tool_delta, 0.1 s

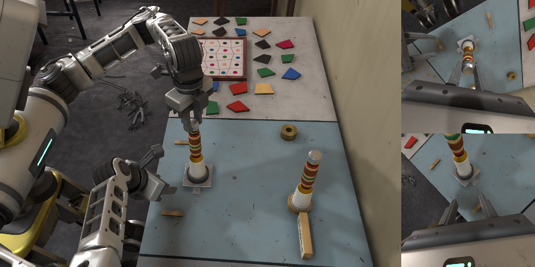R -134 732 498, 37 82 44, 77 0 -64, 50. L -52 614 597, 0 100 0, 67 0 74, 28. Base. Camera 848, -4 74 67, 100 5 0

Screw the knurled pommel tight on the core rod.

R500500500 L500500501500500500515 B500500500
